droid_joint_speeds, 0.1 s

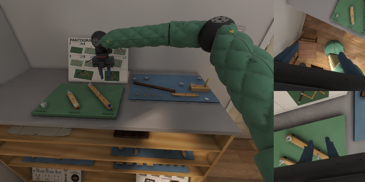R joints 106 14 -104 83 -74 81 75, 837 102 103, 1 1 -100, -18 -98 -1, 33. L joints 169 67 -134 101 122 -116 30, 548 542 485, 0 0 -100, 0 -100 0, 110. Torso joints 538. Base. Head -6 34. Camera 150 -5 465, 82 -10 -57, -11 -99 1

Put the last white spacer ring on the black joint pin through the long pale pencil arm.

[0.04, 0.39, -0.02, 0.38, -0.04, 0.07, -0.19, 0.70, 0.00, 0.00, 0.00, 0.00, 0.00, 0.00, -0.01, 0.00, 0.000, 0.000, 0.000, 0.00, 0.00, 0.00]
